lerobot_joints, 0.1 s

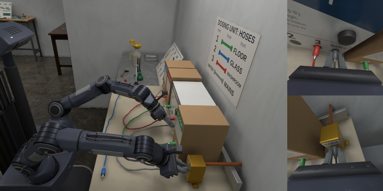R joints 12 36 6 54 -1 44 -9, 725 -323 909, 73 19 -66, 0 -96 -28, 16. L joints -9 61 56 48 -86 62 57, 720 -49 909, 71 -19 -67, 1 -96 28, 16. Torso joints 271. Base. Camera 529 -839 1537, 4 86 -50, 100 -3 4
{"right_j1.pos": 11.5, "right_j2.pos": 36.2, "right_j3.pos": 6.4, "right_j4.pos": 53.6, "right_j5.pos": -1.3, "right_j6.pos": 44.0, "right_j7.pos": -8.9, "right_grip.pos": 14, "left_j1.pos": -9.2, "left_j2.pos": 61.3, "left_j3.pos": 56.5, "left_j4.pos": 48.0, "left_j5.pos": -86.4, "left_j6.pos": 62.1, "left_j7.pos": 57.2, "left_grip.pos": 15, "t1.pos": 271.0, "forward.pos": 0.0, "left.pos": 0.0, "turn_left.pos": 0.0}

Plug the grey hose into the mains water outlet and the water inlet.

{"right_j1.pos": 15.6, "right_j2.pos": 38.4, "right_j3.pos": 10.7, "right_j4.pos": 50.9, "right_j5.pos": 4.8, "right_j6.pos": 44.4, "right_j7.pos": -10.0, "right_grip.pos": 0, "left_j1.pos": -4.9, "left_j2.pos": 61.2, "left_j3.pos": 58.1, "left_j4.pos": 51.1, "left_j5.pos": -85.9, "left_j6.pos": 54.3, "left_j7.pos": 62.3, "left_grip.pos": 0, "t1.pos": 271.3, "forward.pos": 0.2, "left.pos": 0.0, "turn_left.pos": 0.0}
